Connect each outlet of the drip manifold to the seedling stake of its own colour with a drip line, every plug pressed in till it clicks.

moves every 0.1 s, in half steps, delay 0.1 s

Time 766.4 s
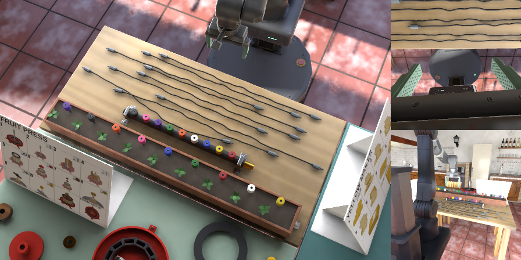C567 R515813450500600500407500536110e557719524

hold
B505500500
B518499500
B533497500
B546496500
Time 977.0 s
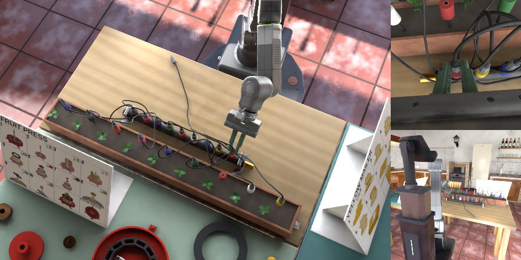C567 R519854377469570436410500544014e549767492

R499520502498500499500
R499524502
R500530500
R500534500
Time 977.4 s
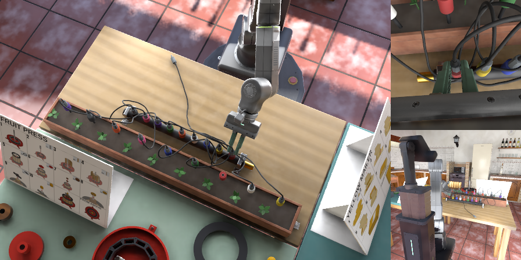C567 R519858377469569435410500544014e548768490

R500534500
R500530500
R499520502
R499514502
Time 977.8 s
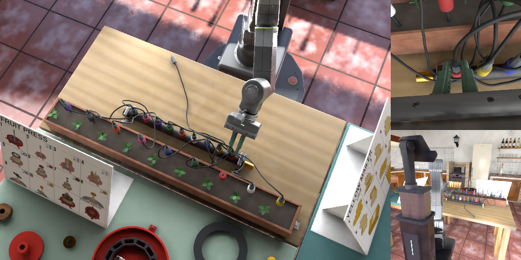C567 R519859377468568434410500544014e548768489

R499504502
R499496502
hold
hold
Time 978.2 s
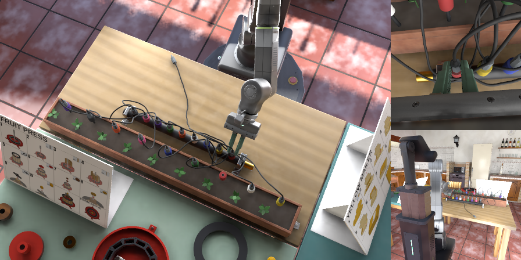C567 R519859377469570435410500543014e548768489

hold
R501496503500500500510
hold
hold
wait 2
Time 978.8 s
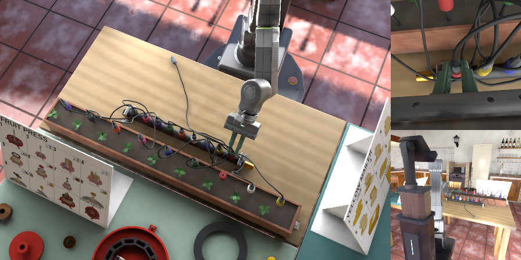C567 R519858377469570435410500544024e549768490

hold
R503492506
R509478518
R511454535506498501500
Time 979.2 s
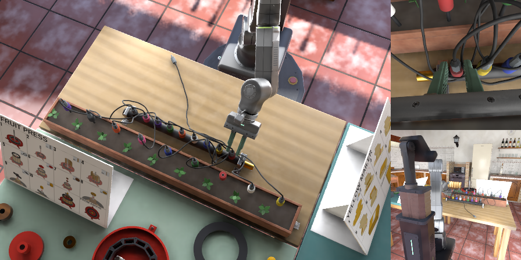C567 R519857378469570436410500544024e549767492

R514432552515494501500
R514420564525490499500
R508418572532488499500
R495426579537486499500
